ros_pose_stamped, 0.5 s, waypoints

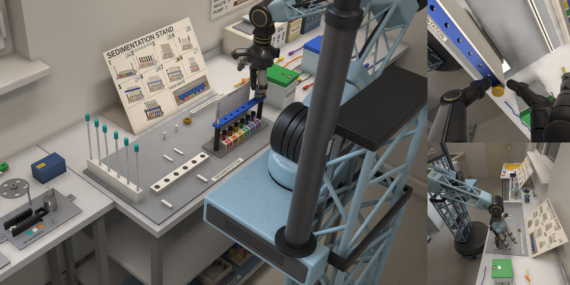R 498 -420 940, 0 0 -100, 78 -62 0, 32, tips 0 -28 176, 30 124 157, 0 27 178, -30 122 160. Camera -419 969 1952, 49 -63 -60, -76 -65 6
pose: {position: {x: 0.4984, y: -0.4199, z: 0.9404}, orientation: {x: -0.900, y: -0.436, z: -0.001, w: 0.001}}
gripper: {position: 0.0315}
thumb: {thumb_x: 0.0000, thumb_y: -0.0281, thumb_z: 0.1759}
index: {index_x: 0.0303, index_y: 0.1243, index_z: 0.1571}
middle: {middle_x: 0.0000, middle_y: 0.0267, middle_z: 0.1782}
ring: {ring_x: -0.0303, ring_y: 0.1218, ring_z: 0.1596}

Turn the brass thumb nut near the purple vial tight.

pose: {position: {x: 0.4778, y: -0.4239, z: 0.9403}, orientation: {x: -0.900, y: -0.436, z: -0.002, w: 0.002}}
gripper: {position: 0.0228}
thumb: {thumb_x: 0.0000, thumb_y: -0.0295, thumb_z: 0.1760}
index: {index_x: 0.0303, index_y: 0.1243, index_z: 0.1572}
middle: {middle_x: 0.0000, middle_y: 0.0260, middle_z: 0.1784}
ring: {ring_x: -0.0303, ring_y: 0.1258, ring_z: 0.1556}
